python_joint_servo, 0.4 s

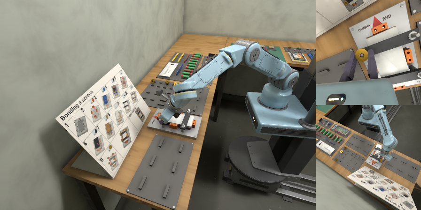R joints -33 54 9 58 -55 68 -122, 673 371 61, 43 -17 -89, -37 -93 0, 27. Torso joints 425. Base. Camera 582 1011 619, 15 -79 -60, -99 -17 -3
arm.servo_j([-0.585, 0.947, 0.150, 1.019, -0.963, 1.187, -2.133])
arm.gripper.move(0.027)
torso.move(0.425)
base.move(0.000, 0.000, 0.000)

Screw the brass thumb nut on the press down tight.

arm.servo_j([-0.583, 0.946, 0.152, 1.019, -0.962, 1.183, -2.138])
arm.gripper.move(0.017)
